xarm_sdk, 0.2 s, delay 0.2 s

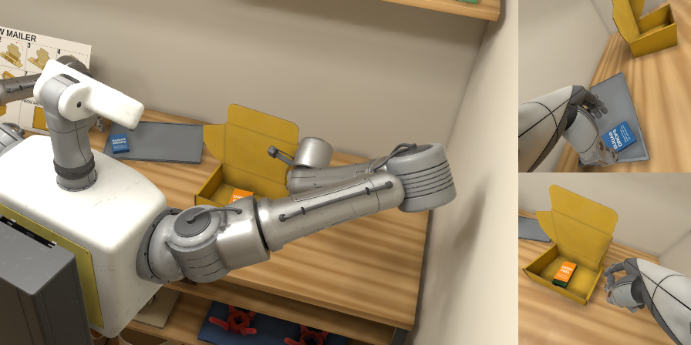R 539 -182 998, -23 23 -95, 97 10 -21, 0, tips 27 85 102, 31 119 131, 5 44 70, -11 41 63. L 634 440 887, 0 0 -100, -73 68 0, 68, tips 12 -9 134, 25 -93 135, 6 -93 136, -11 -94 131. Base. Camera -522 -645 2111, 66 34 -67, 50 -86 6
right.set_servo_cartesian([539.2, -182.3, 997.7, -167.5, -14.5, 92.6])
right.set_gripper_position(0)
right.move_thumb(27.2, 85.5, 101.8)
right.move_index(31.1, 118.5, 131.1)
right.move_middle(5.3, 43.7, 70.2)
right.move_ring(-10.9, 40.7, 63.4)
left.set_servo_cartesian([633.9, 440.5, 886.5, -179.9, 0.2, -133.0])
left.set_gripper_position(557)
left.move_thumb(11.7, -8.6, 134.0)
left.move_index(24.9, -92.8, 135.5)
left.move_middle(6.4, -92.8, 135.7)
left.move_ring(-11.5, -93.5, 131.4)
base.move(0.0, 0.0, 0.0)

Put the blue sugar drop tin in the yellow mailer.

right.set_servo_cartesian([539.4, -182.2, 997.5, -167.5, -14.6, 92.6])
right.move_thumb(27.5, 85.3, 102.6)
right.move_middle(5.7, 42.8, 69.9)
right.move_ring(-10.8, 40.7, 63.6)
left.set_servo_cartesian([635.3, 438.1, 846.1, -179.9, 0.1, -133.0])
left.set_gripper_position(520)
left.move_thumb(11.9, -12.6, 134.1)
left.move_index(24.9, -91.7, 135.5)
left.move_middle(6.4, -90.7, 135.7)
left.move_ring(-11.5, -91.9, 131.4)
base.move(0.2, 0.0, 0.0)
